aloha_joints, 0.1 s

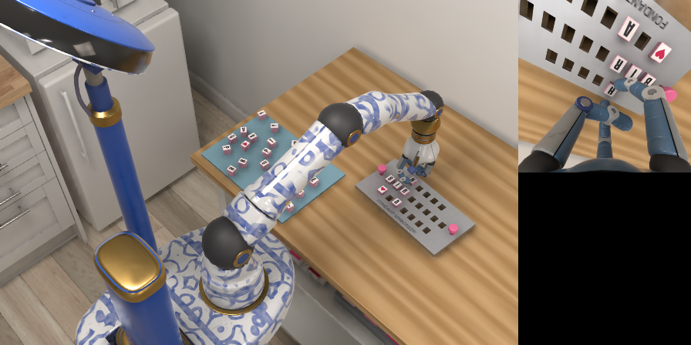R joints 4 57 2 64 -6 61 -85, 649 -51 46, -4 -6 -100, 9 99 -6, 36, tips 0 29 102, 22 12 147, -22 13 147. Torso joints 581. Base. Camera -415 -717 1513, 40 50 -76, 75 -66 -5
[0.077, 1.001, 0.031, 1.109, -0.098, 1.069, -1.489, 0.26, 0.000, 0.029, 0.102, 0.022, 0.012, 0.147, -0.022, 0.013, 0.147, 0.581, 0.000, 0.000, 0.000]

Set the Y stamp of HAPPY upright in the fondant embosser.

[0.071, 0.972, 0.034, 1.110, -0.098, 1.099, -1.484, 0.26, 0.000, 0.028, 0.102, 0.022, 0.012, 0.147, -0.022, 0.013, 0.147, 0.581, 0.000, 0.000, 0.000]
